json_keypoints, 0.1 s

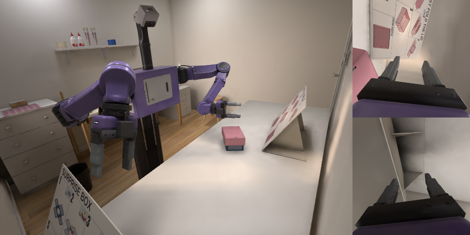R 565 -505 299, 15 -37 -92, -11 92 -38, 70. L 494 258 188, 94 33 0, -1 1 100, 60. Camera 935 -621 552, -69 62 -37, 70 71 -9
{"right": {"points": [547.7, -461.2, 409.3, 570.5, -546.5, 316.3, 560.2, -463.7, 281.7]}, "left": {"points": [381.1, 217.9, 188.0, 494.0, 258.5, 228.0, 494.5, 257.3, 148.3]}}

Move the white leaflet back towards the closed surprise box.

{"right": {"points": [569.7, -483.9, 420.7, 576.4, -580.8, 336.9, 572.8, -501.5, 293.7]}, "left": {"points": [381.3, 218.1, 188.1, 494.2, 258.5, 228.0, 494.7, 257.4, 148.3]}}
